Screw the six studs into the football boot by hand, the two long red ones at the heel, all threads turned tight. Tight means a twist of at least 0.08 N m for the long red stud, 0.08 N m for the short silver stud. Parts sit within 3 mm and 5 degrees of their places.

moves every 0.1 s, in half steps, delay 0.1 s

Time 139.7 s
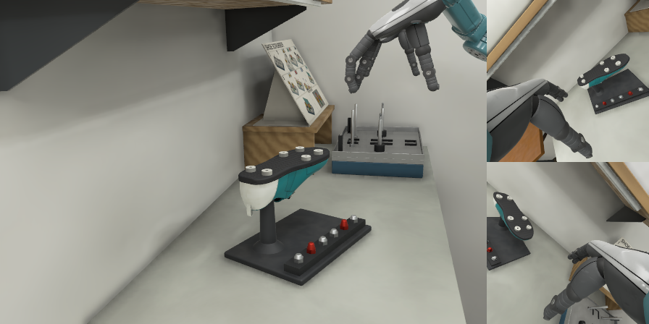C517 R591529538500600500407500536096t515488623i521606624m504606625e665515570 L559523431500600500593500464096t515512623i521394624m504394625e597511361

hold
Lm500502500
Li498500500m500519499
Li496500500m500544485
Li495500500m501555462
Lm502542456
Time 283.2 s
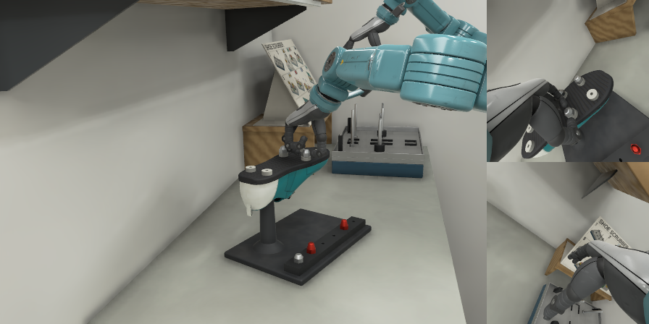C517 R584529581500600500412500547096t515488623i521606624m504606625e661515603 L531569490500600500579500439015t517474606i517432608m506457574e566517403

L502498500500424500500
L502500500500424500500
L502500500500424500500
L502500500500424500500e493482572
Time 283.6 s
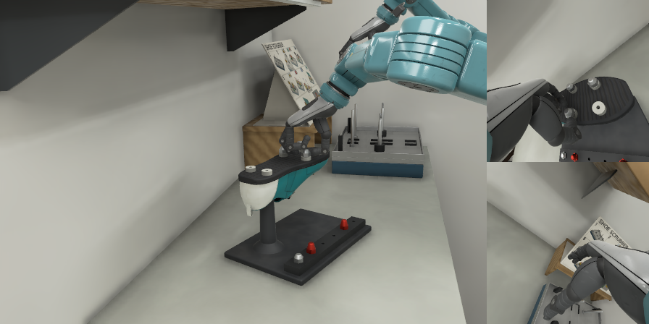C517 R584529581500600500412500547096t515488623i521606624m504606625e661515603 L532569490500600500599500488014t517474606i517432607m506457574e564512414

L502500502498428500500
L502500502498454500500
hold
hold
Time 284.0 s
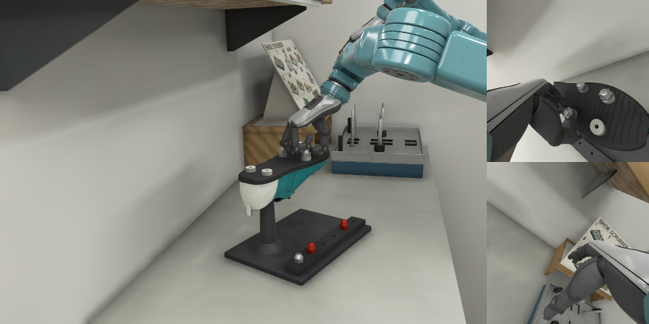C517 R584529581500600500412500547096t515488623i521606624m504606625e661515603 L532569490500600500594500534014t517474606i517432607m506457574e563509427

Lt500498500i500502500
Lt500496500i500505500
Lt500496500
Lt500496500i500505500
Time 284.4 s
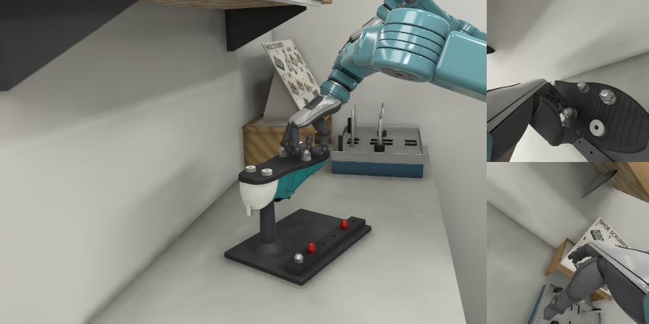C517 R584529581500600500412500547096t515488623i521606624m504606625e661515603 L532569490500600500594500535012t517472606i517434607m506457574e563509427

Li500505500
hold
Lt500502500i500501500
Lt501497497i501505497m500500499
Lt501491495i502509494m500500497
L500500500t501487494i502512493
L500500500500504500500t501489495m500500497
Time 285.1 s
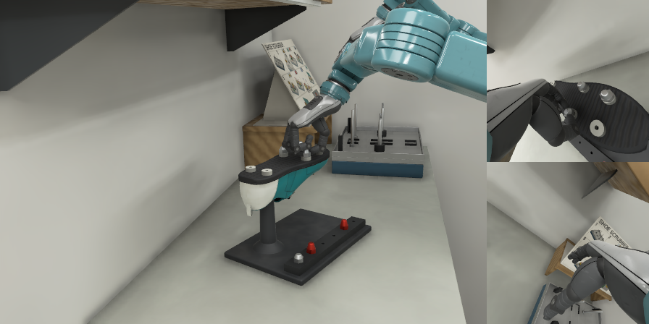C517 R584529581500600500412500547096t515488623i521606624m504606625e661515603 L532569490500600500594500535005t518468605i518439607m506457573e563509427

L498500500500526500500t501487494i503514492m500500497
L498500500500550500500m500500497
L498500500502564500500i503515492m500500497e507506440
L498502502502566500500
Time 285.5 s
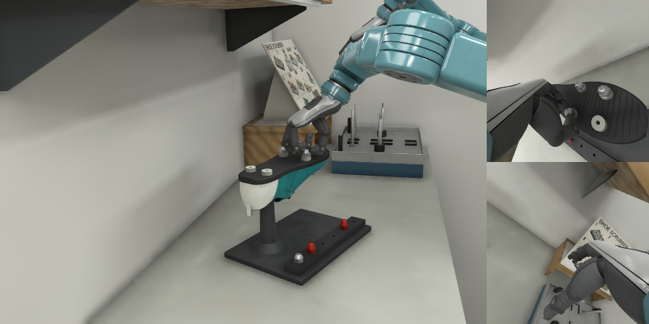C517 R584529581500600500412500547096t515488623i521606624m504606625e661515603 L532569490500600499598500518005t518468606i519439608m506457569e563510422

L498502502500564500500t501488494i501514493m500500497
L498502502500560500500t500489494i500513493m500500497
L498502502500554500500t500490495i500512494m500500497
L498502502500550500500i501511494m500499498
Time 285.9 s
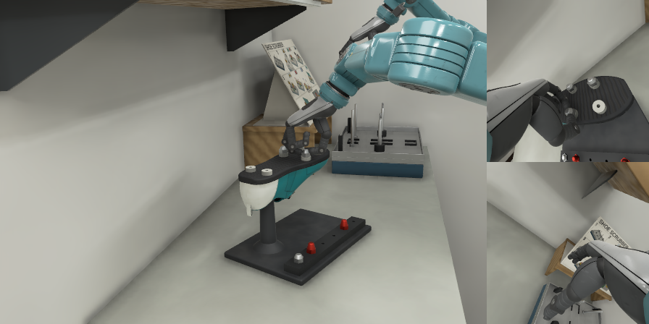C517 R584529581500600500412500547096t515488623i521606624m504606625e661515603 L531569490500600500596500473005t519468606i519440608m506456565e565513410

L498502502500546500500t499491495i502510494
L498502502500540500500t499492496m500499499e506506478
L498502502500534500500t498493496i502509495
L498502502500528500500
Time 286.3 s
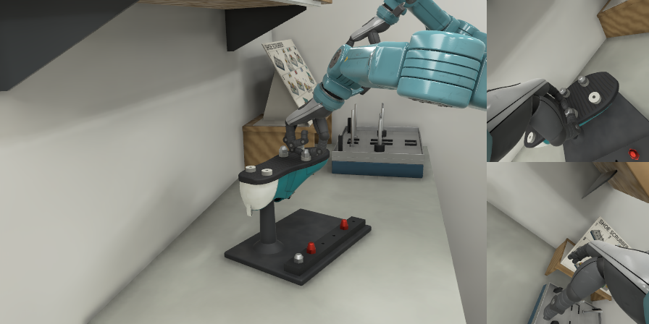C517 R584529581500600500412500547096t515488623i521606624m504606625e661515603 L531568490500600500582500443006t521468607i518439609m506456563e566516404

L500504502500516500500
Lt496493496
hold
hold
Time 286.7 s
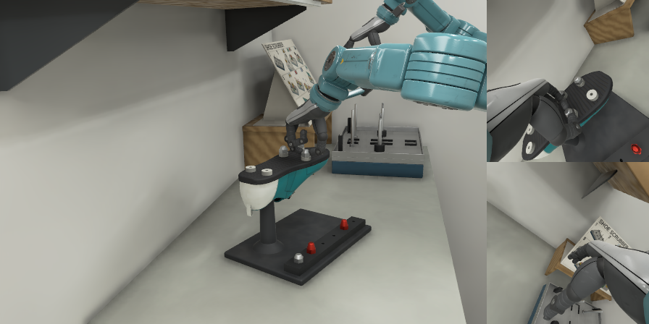C517 R584529581500600500412500547096t515488623i521606624m504606625e661515603 L531568490500600500575500433006t521469607i518439609m506455563e566517402

L500500500
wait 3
Lt497495498i501506497
Lt499499500i500501500
Lt500501500i500499500
Lt500502500i500498500
Lt500503500i500498499
Lt500503500i500497500
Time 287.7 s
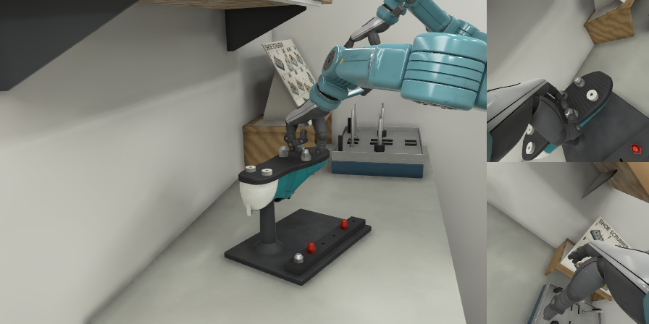C517 R584529581500600500412500547096t515488623i521606624m504606625e661515603 L531568490500600500575500433009t521470607i518438609m506455563e566517402

Lt498505500i499493500m500501503
Lt497503500i499495500m500501507
Lm500502507
Lt498500500i500500499m500500506
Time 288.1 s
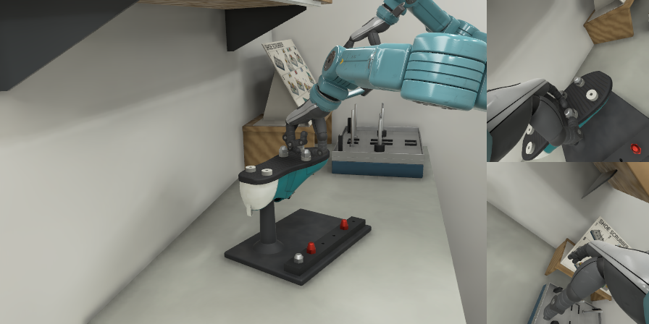C517 R584529581500600500412500547096t515488623i521606624m504606625e661515603 L531568490500600500574500433015t519475607i517432609m506457568e566517402

Lm500500505
hold
hold
L500492500t500499500
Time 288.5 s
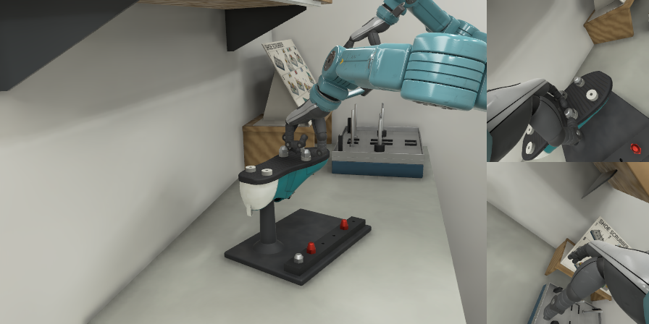C517 R584529581500600500412500547096t515488623i521606624m504606625e661515603 L531568490500600500574500433015t518475607i517432608m506457573e566517402

L500482500t499502500i500497500
L502468498t499503500i500496500
L504460489
L509466462500496500500m500500501
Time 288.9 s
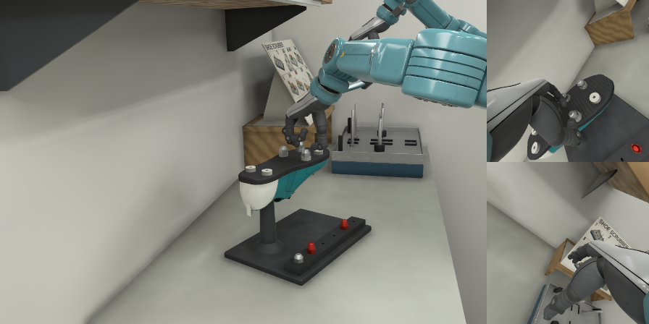C517 R584529581500600500412500547096t515488623i521606624m504606625e661515603 L531564490500600500574500433018t517476607i517429608m506457574e567516402

L518480434500490500500
L524494410500484498500
L524504400500480498500
L518522399500478500500
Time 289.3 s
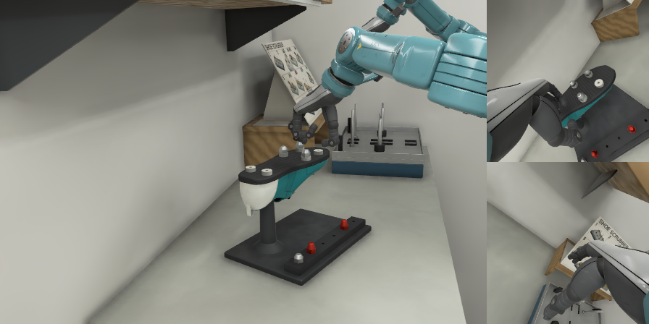C517 R584529581500600500412500547096t515488623i521606624m504606625e661515603 L535560475500600500580500440020t517477607i517428608m506457575e572517392

L507542407498476500500
L490566425498474498500
L473582444500472498500t500497500i500503500
L465592456500472500500t500498499i500502499m500500499e510524490
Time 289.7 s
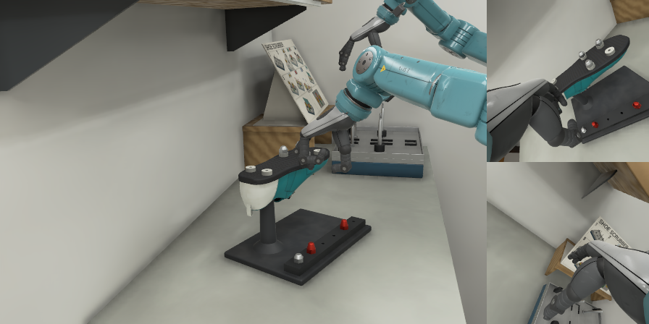C517 R584529581500600500412500547096t515488623i521606624m504606625e661515603 L535570458500600500589500455020t517477607i517428608m506457575e581527378

L462594462498472500500t501493498i501506498m500500498
L464596470498472500500t500500499i500501500m500499500
L466598480500474500500t500496499i500505499m500500499
L468588492500476502500t500502501i500500501m500500501
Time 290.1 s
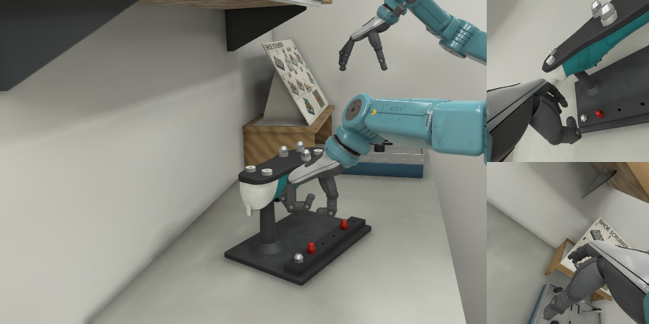C517 R584529581500600500412500547096t515488623i521606624m504606625e662514603 L527590450501600500596499474014t517473606i517432607m506456574e581531377

L475572499500480502500t500499500i500503500e473504528
L484548503500482500500t500501501i499498501
L491528504500486500500
L496514503i500498500
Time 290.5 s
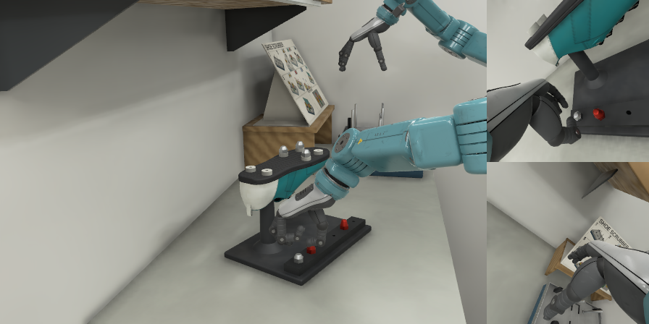C517 R584530581500600500412500547096t515488623i521606624m504606625e661515603 L523603450501600500599499488013t517473606i517434607m506457574e576533382

hold
hold
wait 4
L500508500
L500518500
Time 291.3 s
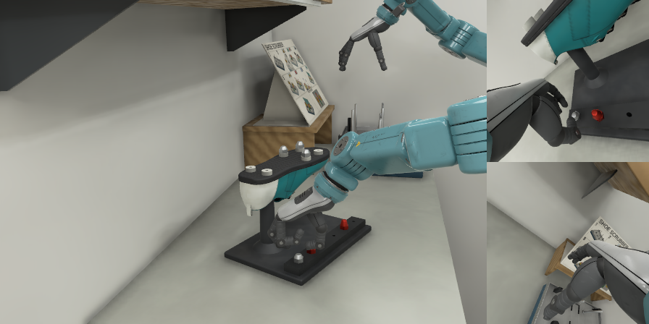C517 R584529581500600500412500547096t515488623i521606624m504606625e661515603 L523605450500600500599500489014t517473607i517432607m506457574e575533383

L500526500
L500528500e495516507
L500524500e497518505
L500516500
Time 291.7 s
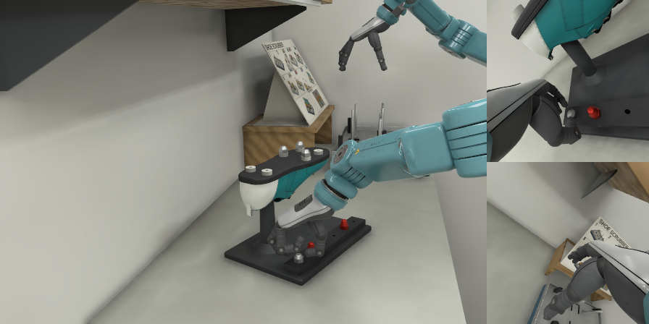C517 R584529581500600500412500547096t515488623i521606624m504606625e661515603 L523609450500600500599500489014t517473607i517432607m506457574e574535384

L500508500
hold
Li500500501
Lt501495500i500504501
hold
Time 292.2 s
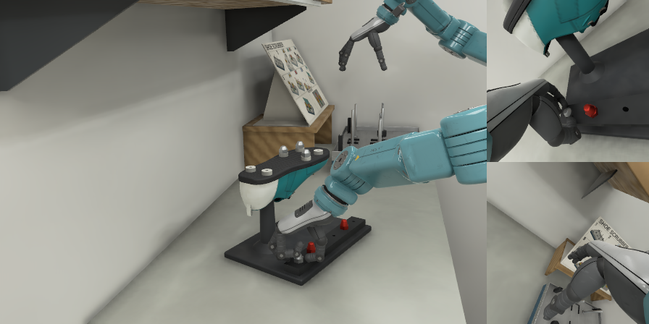C517 R584529581500600500412500547096t515488623i521606624m504606625e661515603 L523611450500600500599500489014t517473607i517432607m506457574e574536384

Li500505500
Li501505500
Lt500499500i501505500
Li500500501
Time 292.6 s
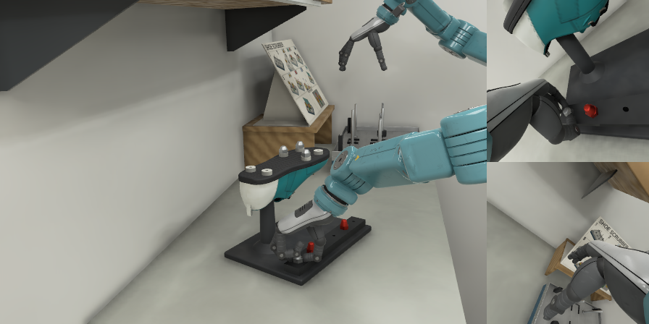C517 R584529581500600500412500547096t515488623i521606624m504606625e661515603 L523611450500600500599500489006t518469607i518438608m506457574e574536384

Lt500501499i500501499
Lt500499498i500503498m500500497
Lt500497497i501505497
Lt500497499i500504499m500500497
Lt500498500m500500497
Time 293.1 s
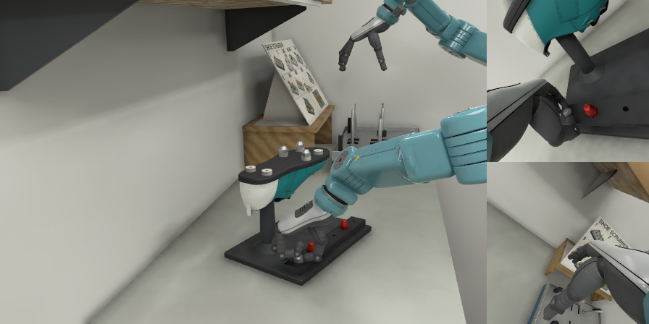C517 R584529581500600500412500547096t515488623i521606624m504606625e661515603 L523611450500600500599500489005t518468605i518439607m507457572e574536384

Lt500499500i500502500m500500497
Lm500500497
Lm500500497
hold
